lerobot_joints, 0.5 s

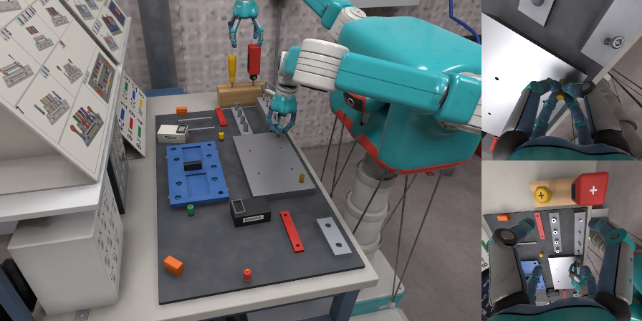R joints 105 92 -81 115 -64 97 95, 368 -363 270, 0 0 -100, -65 76 0, 100, tips 0 -57 123, 57 0 123, 0 57 123, -57 0 123. L joints 108 5 -91 92 -84 69 2, 312 -111 62, 10 -1 -99, -26 -97 -2, 5, tips 0 8 122, 10 0 122, 0 -11 122, -9 0 121. Torso joints 458. Base. Camera 625 780 636, -17 -79 -60, -98 21 1
{"right_j1.pos": 105.4, "right_j2.pos": 92.2, "right_j3.pos": -81.0, "right_j4.pos": 114.6, "right_j5.pos": -63.8, "right_j6.pos": 97.2, "right_j7.pos": 94.5, "right_grip.pos": 79, "right_thumb_x.pos": 0.0, "right_thumb_y.pos": -56.9, "right_thumb_z.pos": 123.2, "right_index_x.pos": 56.7, "right_index_y.pos": 0.0, "right_index_z.pos": 122.9, "right_middle_x.pos": 0.0, "right_middle_y.pos": 56.7, "right_middle_z.pos": 122.9, "right_ring_x.pos": -56.7, "right_ring_y.pos": 0.0, "right_ring_z.pos": 122.9, "left_j1.pos": 108.3, "left_j2.pos": 5.4, "left_j3.pos": -91.2, "left_j4.pos": 92.3, "left_j5.pos": -83.7, "left_j6.pos": 69.0, "left_j7.pos": 1.5, "left_grip.pos": 4, "left_thumb_x.pos": 0.0, "left_thumb_y.pos": 8.3, "left_thumb_z.pos": 121.7, "left_index_x.pos": 9.8, "left_index_y.pos": 0.0, "left_index_z.pos": 121.6, "left_middle_x.pos": 0.0, "left_middle_y.pos": -10.5, "left_middle_z.pos": 122.0, "left_ring_x.pos": -9.0, "left_ring_y.pos": 0.0, "left_ring_z.pos": 121.4, "t1.pos": 458.1, "forward.pos": 0.0, "left.pos": 0.0, "turn_left.pos": 0.0}

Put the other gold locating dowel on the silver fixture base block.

{"right_j1.pos": 105.3, "right_j2.pos": 92.2, "right_j3.pos": -81.0, "right_j4.pos": 114.7, "right_j5.pos": -63.9, "right_j6.pos": 97.1, "right_j7.pos": 94.5, "right_grip.pos": 80, "right_thumb_x.pos": 0.0, "right_thumb_y.pos": -57.1, "right_thumb_z.pos": 123.2, "right_index_x.pos": 56.3, "right_index_y.pos": 0.0, "right_index_z.pos": 123.7, "right_middle_x.pos": 0.0, "right_middle_y.pos": 56.4, "right_middle_z.pos": 123.6, "right_ring_x.pos": -56.3, "right_ring_y.pos": 0.0, "right_ring_z.pos": 123.7, "left_j1.pos": 104.2, "left_j2.pos": 2.1, "left_j3.pos": -88.0, "left_j4.pos": 85.2, "left_j5.pos": -82.4, "left_j6.pos": 77.0, "left_j7.pos": -3.7, "left_grip.pos": 0, "left_thumb_x.pos": 0.0, "left_thumb_y.pos": -9.7, "left_thumb_z.pos": 109.7, "left_index_x.pos": -16.2, "left_index_y.pos": -2.0, "left_index_z.pos": 102.6, "left_middle_x.pos": 0.0, "left_middle_y.pos": 18.5, "left_middle_z.pos": 99.0, "left_ring_x.pos": 16.0, "left_ring_y.pos": -2.0, "left_ring_z.pos": 103.3, "t1.pos": 459.3, "forward.pos": 0.1, "left.pos": 0.0, "turn_left.pos": 0.0}
